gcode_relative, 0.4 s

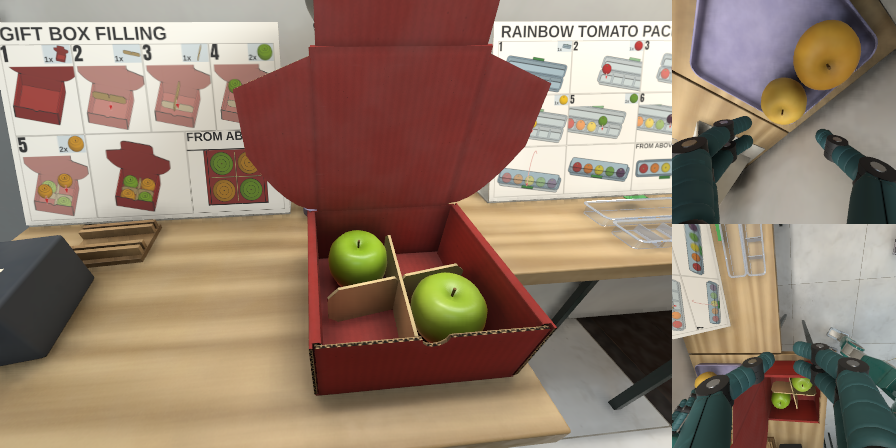R 496 -187 254, 9 5 -99, -90 -42 -10, 20, tips 0 -19 146, 12 18 147, -12 18 147. L 701 158 111, 30 -26 -92, 53 84 -6, 69, tips 0 44 146, 12 -43 147, -12 -42 147. Base. Head 20 37. Camera 189 30 274, 75 27 -61, 34 -94 0

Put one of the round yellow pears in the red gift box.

T1 G91 G1 X0.0 Y0.0 Z0.0 A0.0 B0.0 C0.0 S20.0
T2 G91 G1 X-2.7 Y-4.0 Z-32.0 A-0.5 B-0.1 C0.5 S77.3
T2 M100 (thumb) 0.0 4.0 -0.1
T2 M100 (index) 0.0 -3.8 -0.1
T2 M100 (middle) 0.0 -4.1 0.0
